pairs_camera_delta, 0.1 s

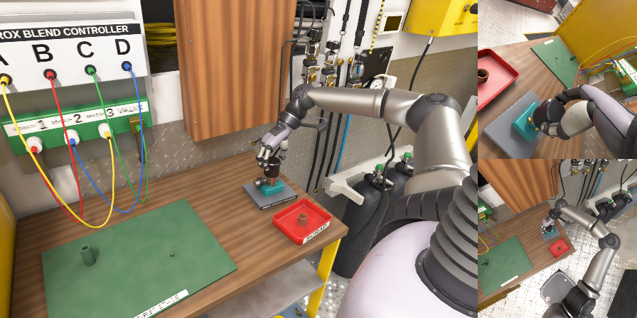R 96 13 798, -1 84 54, -87 26 -41, 37, tips 12 14 104, 20 63 106, 6 64 105, -8 34 52. Base. Camera 553, 3 -84 -54

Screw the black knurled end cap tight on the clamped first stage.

position x=+1 y=+1 z=+1 rotation rx=-0.4 ry=+25.4 rz=+16.9 grip=-15 thumb thumb_x=+2 thumb_y=+24 thumb_z=-6 index index_x=-2 index_y=-16 index_z=-4 middle middle_x=-1 middle_y=-16 middle_z=-5 ring ring_x=+0 ring_y=+0 ring_z=-2 | base forward=+0 left=+0 turn_left=+0.0
